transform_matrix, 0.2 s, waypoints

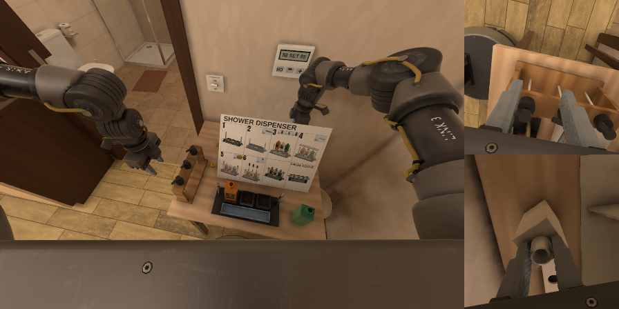R 654 -301 925, 0 0 -100, -100 8 0, 24. L 400 265 1011, 1 -1 -100, 98 -20 1, 43. Base. Head 0 56. Camera 121 0 1498, 56 0 -83, 0 -100 0
right matrix: -0.077 -0.997 0.001 0.654 -0.997 0.077 -0.003 -0.301 0.003 -0.001 -1.000 0.925; gripper: 0.024
left matrix: 0.198 0.980 0.008 0.400 0.980 -0.198 -0.006 0.265 -0.005 0.009 -1.000 1.011; gripper: 0.043
base: 0.000 0.000 0.000
head: -0.002 0.980

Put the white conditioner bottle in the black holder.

right matrix: -0.079 -0.997 0.001 0.654 -0.997 0.079 -0.003 -0.301 0.003 -0.001 -1.000 0.925; gripper: 0.000
